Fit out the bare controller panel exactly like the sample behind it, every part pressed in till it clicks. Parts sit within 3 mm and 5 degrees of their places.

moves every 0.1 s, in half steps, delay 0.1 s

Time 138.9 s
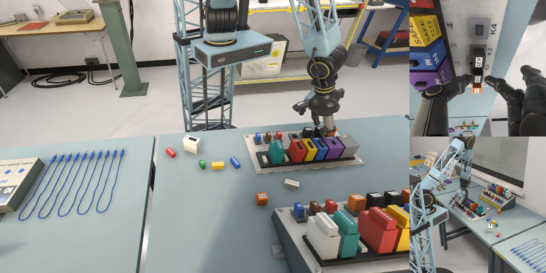C543 R608629402530595509492494599033t500471675i530603672m500528678r470606671e528469421

R387474489500554508500t500488500i500515489m500511500r500513490e475442567
R375484488500560508500t500488500i500512490m500510500r500508493e481448565
R371490488502562510500t500490500i500509493m500509500r500505496
R369494488504564510500
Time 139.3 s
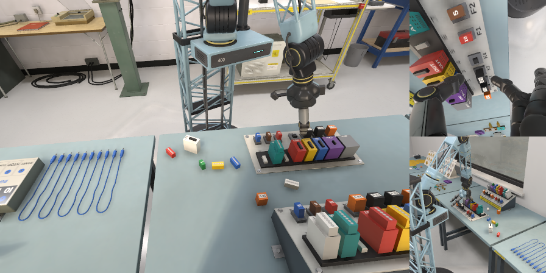C543 R586624400527596498530494595061t500457675i530621660m500542678r470622659e522458433

R369496488504564510500r500501499
R371494486504564510500
R371492486506562510500r500501499
R371494486506562510500r500504496
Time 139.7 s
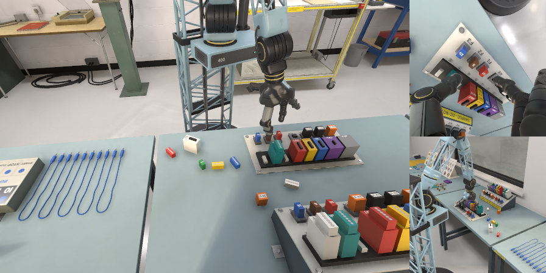C543 R559623397519598491569493573070t500452675i530624657m500546678r470621660e518451442

R371496486508564510500
R371496486508564508500e501490518
R371494484508564508500e499494512
R371494484508562506500r500503498e494498506
